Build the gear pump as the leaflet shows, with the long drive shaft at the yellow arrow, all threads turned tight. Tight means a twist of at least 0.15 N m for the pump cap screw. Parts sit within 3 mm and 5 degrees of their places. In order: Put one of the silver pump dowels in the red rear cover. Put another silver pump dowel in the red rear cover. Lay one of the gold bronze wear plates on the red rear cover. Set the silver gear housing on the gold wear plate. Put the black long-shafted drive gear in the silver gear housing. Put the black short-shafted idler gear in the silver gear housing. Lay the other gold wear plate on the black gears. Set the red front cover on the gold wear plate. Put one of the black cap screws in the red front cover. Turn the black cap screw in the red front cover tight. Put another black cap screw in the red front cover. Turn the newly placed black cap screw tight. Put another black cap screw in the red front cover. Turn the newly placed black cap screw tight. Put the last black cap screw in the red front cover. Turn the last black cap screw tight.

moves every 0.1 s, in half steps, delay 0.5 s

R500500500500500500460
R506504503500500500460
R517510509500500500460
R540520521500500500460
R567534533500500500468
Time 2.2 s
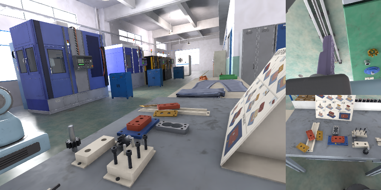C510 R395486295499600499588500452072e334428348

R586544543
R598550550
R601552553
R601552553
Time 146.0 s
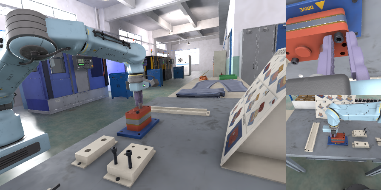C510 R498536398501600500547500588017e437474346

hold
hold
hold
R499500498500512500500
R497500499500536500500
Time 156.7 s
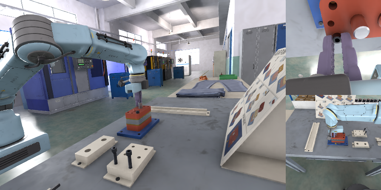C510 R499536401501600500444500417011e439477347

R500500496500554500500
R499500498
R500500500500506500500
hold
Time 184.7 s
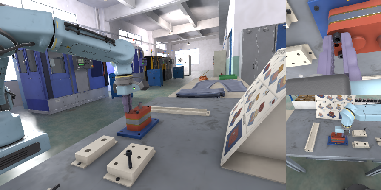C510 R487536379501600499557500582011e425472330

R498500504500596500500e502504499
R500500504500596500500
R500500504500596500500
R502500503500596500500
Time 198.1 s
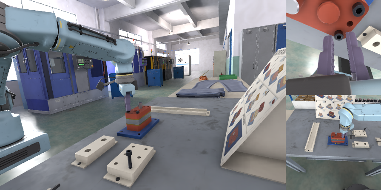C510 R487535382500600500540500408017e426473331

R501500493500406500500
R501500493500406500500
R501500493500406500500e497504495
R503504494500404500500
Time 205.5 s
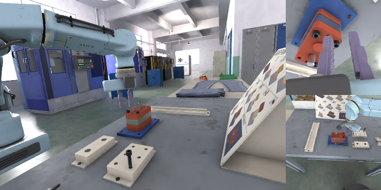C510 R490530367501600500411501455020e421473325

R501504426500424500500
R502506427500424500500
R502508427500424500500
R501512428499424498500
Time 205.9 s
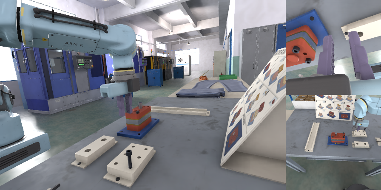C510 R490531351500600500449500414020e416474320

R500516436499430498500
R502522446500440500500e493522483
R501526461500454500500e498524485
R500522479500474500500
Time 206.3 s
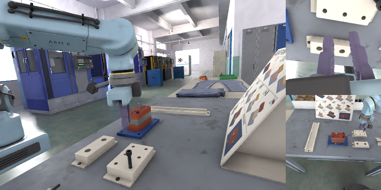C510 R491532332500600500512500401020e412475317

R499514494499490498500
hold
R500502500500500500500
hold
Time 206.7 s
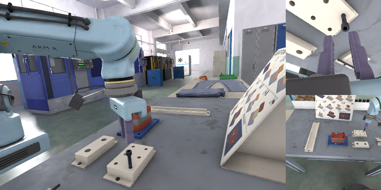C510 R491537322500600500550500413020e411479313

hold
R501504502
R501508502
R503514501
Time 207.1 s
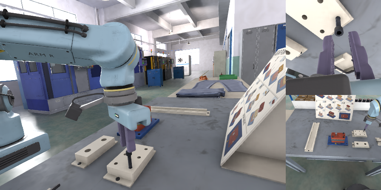C510 R490539321501600500552499415020e411480312

R502518499
R500516500
R500508500
R501502497
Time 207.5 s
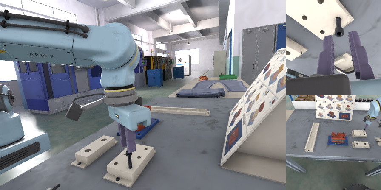C510 R491539322501600500552500415020e411480312

R502502496500500500480
hold
hold
hold
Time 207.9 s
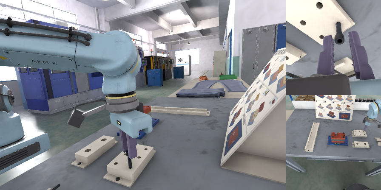C510 R491542321501600500552500414020e411482312

hold
hold
R500496500
R500490500
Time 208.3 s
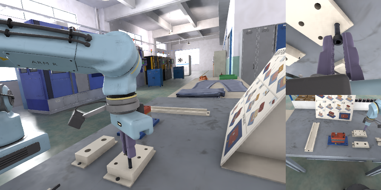C510 R491543321501600500552500415012e412482312

R500476500
R501462502498496501500
R503448510498484501500
R505440520500470500500
R508438542500450500500
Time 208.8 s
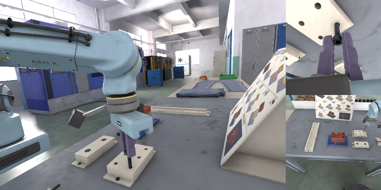C510 R491542321501600500552500415011e412482312

R513444564500430500500
R519460581500416500500e523480533
R520476592502410499500e529492532
R521490601502408499500e536496535
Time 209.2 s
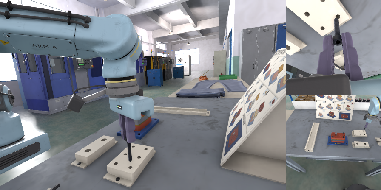C510 R492531323500600499562499421011e412475316

R523496604500410500500e536496539
R523496604499410498500e541498544
R523496604502408499500
R520496604502410499500
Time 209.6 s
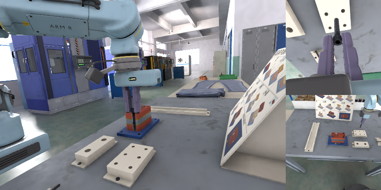C510 R495522340501600500596499470011e416470323

R523498604502410499500
R521498601500412500500
R519500595500416500500
R516504576502432499500
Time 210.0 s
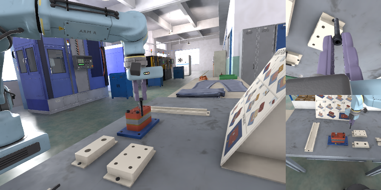C510 R500521363501600500592499538011e425470332

R512510558502448499500
R508512535500470500500
R504510516500486500500
hold
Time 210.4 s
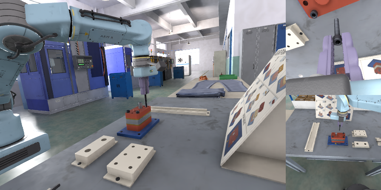C510 R505521385501600501549499587011e434470345

R500502500
hold
hold
hold
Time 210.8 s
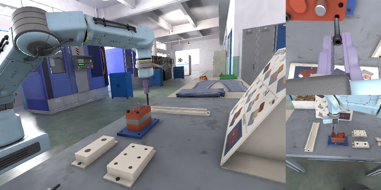C510 R507523394501600501524498597011e438472351

R499504498
R499508498
R500512500
R498518501
R498524501e508518493
R500526500
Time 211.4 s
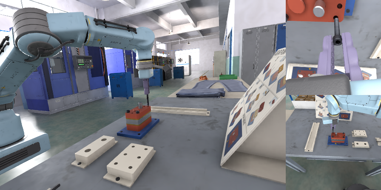C510 R507523394501600502524498597011e438472350

R500528500
R500528500
R500526500
R500522500
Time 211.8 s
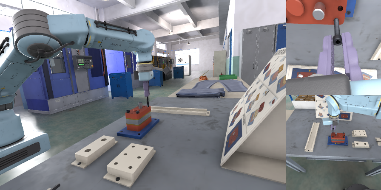C510 R507527394501600501524498597011e439474349

R500516500
R500510500
hold
R500504500
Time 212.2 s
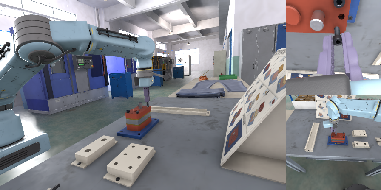C510 R507533394501600501524498597011e440478348

hold
hold
R500504500498526501500
R498502501497554502500
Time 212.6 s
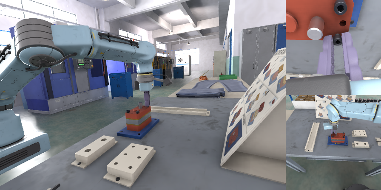C510 R507536394501600501524498597011e440479347

R498502501498576501500
R498502501500588500500e502506496
R499502503500594500500
R499502503500594500500
R499502503498596501500
R500502504498598501500e503508501
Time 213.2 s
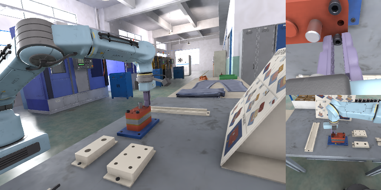C510 R507536394500600500549500587011e440478348

R502502503499598498500
R502502503500598500500
R504502502500598500500
R504502502498600501500
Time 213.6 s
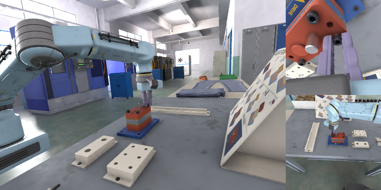C510 R506536395500600501594499534011e441479348

R504502502498600501500e505510502
R504502500500598500500
R504502500500598500500
R504502500500598500500
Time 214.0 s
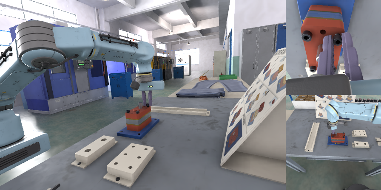C510 R506536396501600500589500454011e441480348

R504502500500598500500
R503502498498600501500e505512502
R503502498501598502500
R502502496501598502500
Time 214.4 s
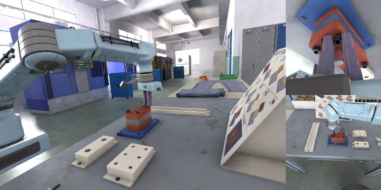C510 R507536396501600500542500409011e442482348

R502502496500598500500
R502502496500598500500
R502502495501598502500
R500502496501598502500e502514495
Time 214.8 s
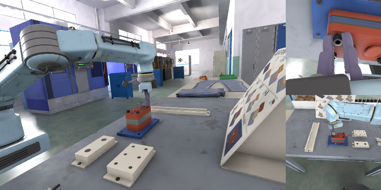C510 R508536396501600500469500405011e443484348

R500502496500600500500
R500502496500598500500
R498502497500598500500
R498502497500598500500e502514492
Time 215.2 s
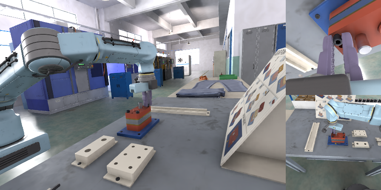C510 R509536396501600500413501451011e443484348

R496502498500598500500
R496502498500594500500e503524489
R497502499500580500500
R498502501502560499500
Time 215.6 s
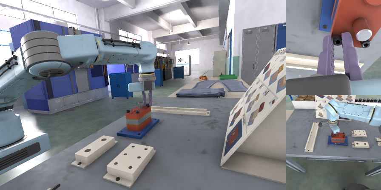C510 R509536394501600500403501524011e443486347

R498502501502532499500
R501502502500510500500
hold
hold
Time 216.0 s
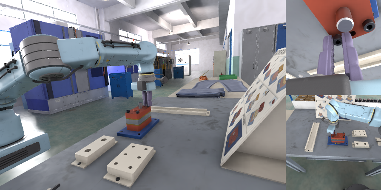C510 R508536394500600500442500581011e444490346

R501502502500498500510
R501502502500498500505
hold
hold
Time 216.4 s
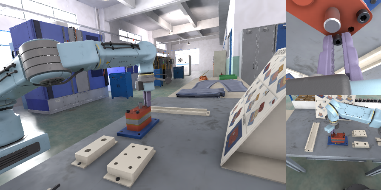C510 R508536393500600500461500592011e444491345

R501500502500490500500
R503494501500466500500
R504488500502442499500
R504488500502422499500e492456514
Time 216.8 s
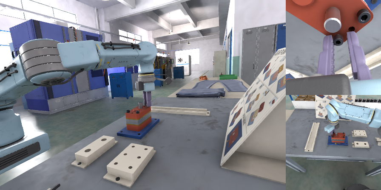C510 R508536393500600500461500592017e444491345

R505492502500410500500e489438525
R504492507500404500500e493454525
R504496507500402500500e499484514
R503500505500402500500
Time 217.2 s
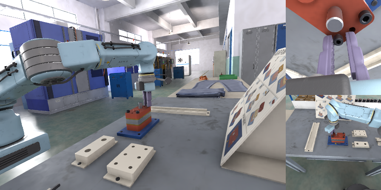C510 R508535394501600500440500580017e444489346

R499500507500400500500
R498500508500400500500
R497500506500402500500
R497500506500400500500
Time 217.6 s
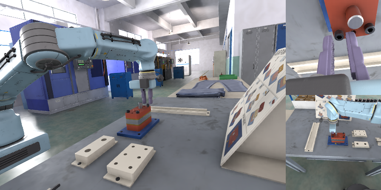C510 R509534394501600500405501531017e442480350

R496500505500402500500
R493500504500402500500e498498497
R492500502500402500500e500500496
R494500501500400500500e498498497
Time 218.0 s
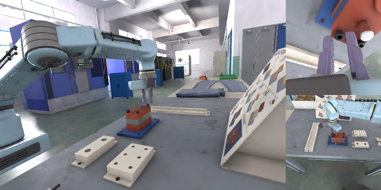C510 R509534396501600500410501457017e442479351

R494500501500400500500
R493500499499400498500
R494500497499400498500
R495500496500402500500
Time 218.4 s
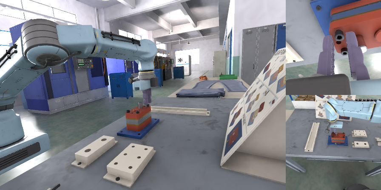C510 R508533397500600501463501407017e442478351

R495500496500402500500e496500493
R494500494500402500500
R496500493500402500500
R499500494500402500500
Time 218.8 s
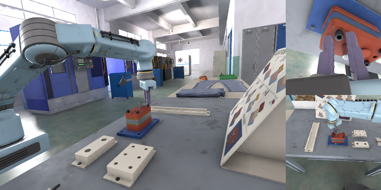C510 R507534397501600500537500407017e441477350

R499500494500402500500
R501500493500404500500e499504494
R502502495500406500500
R503504494500406500500
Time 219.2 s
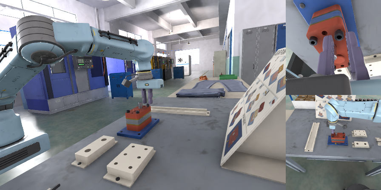C510 R506534396501600500590499457017e440476349

R503506494500414500500
R504506495500426500500
R504506500500452500500
R502504503500478500500
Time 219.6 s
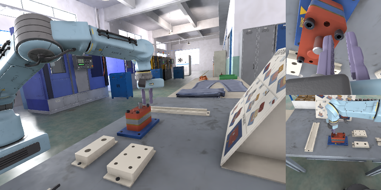C510 R506534394501600500593500537017e440477348

hold
R501500502
hold
hold
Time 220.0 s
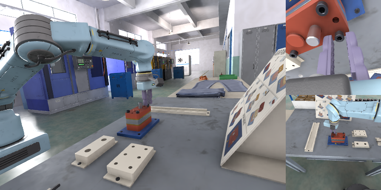C510 R506535393501600500563500578017e440477348

R500500500500500500483
hold
hold
hold
R500500500500506500500
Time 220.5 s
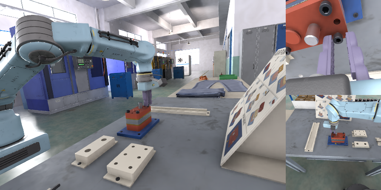C510 R506535394501600500559500581017e440477349

R500500500500530500500
R498500501500556500500
R499500503500576500500e501506497
R499500503500588500500
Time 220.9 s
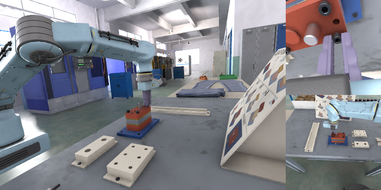C510 R507535394501600500559500581011e440477349

R499500503500592500500
R500500504500594500500
R500500504500598500500
R502500503500598500500e503506501
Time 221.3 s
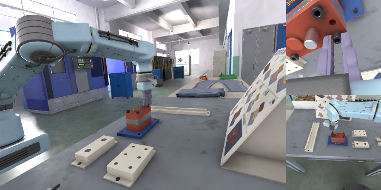C510 R506535394501600500585500553011e440477349

R502500503500600500500
R504500502500598500500
R504500502500598500500
R504500502500600500500
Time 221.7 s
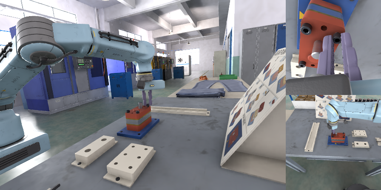C510 R506535395500600500597500475011e440477349

R505500502500600500500e505508502
R504500500500598500500
R504500500500598500500
R506500499498600501500
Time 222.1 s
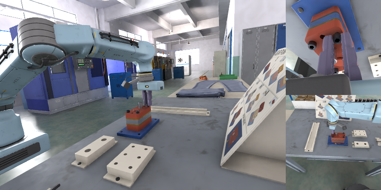C510 R506535396500600500562500422011e441478350

R505500497498598501500
R505500497500598500500e502508496
R504500495500600500500
R504500495500598500500
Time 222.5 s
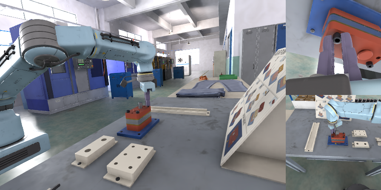C510 R507535396501600500491500400011e442479350

R502500496500598500500
R502500495500598500500
R502500495500600500500e500506496
R500500496500600500500
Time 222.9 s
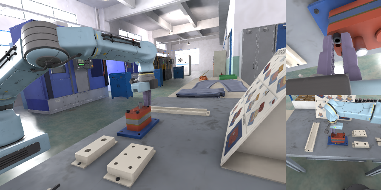C510 R508535396500600500426500433011e442480350

R500500496500600500500
R498500497500600500500e501508493
R498500497498600501500
R498500497500588500500
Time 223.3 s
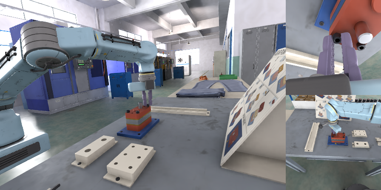C510 R509535395500600500400500501011e442481349

R498500497500572500500
R499500498500548500500
R500500500500522500500
R500500500
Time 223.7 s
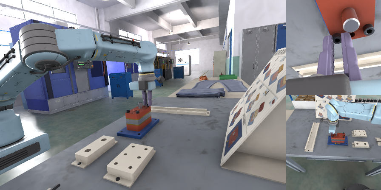C510 R508535394500600500428500570011e442482348

hold
R500500500500498500510
R500500500500500500506
hold
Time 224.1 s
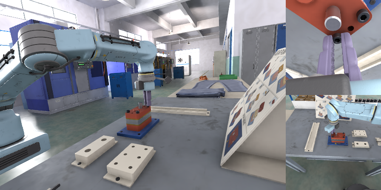C510 R508535394500600500459500591011e442482348

hold
hold
R502498499500482500500
R505496497500456500500
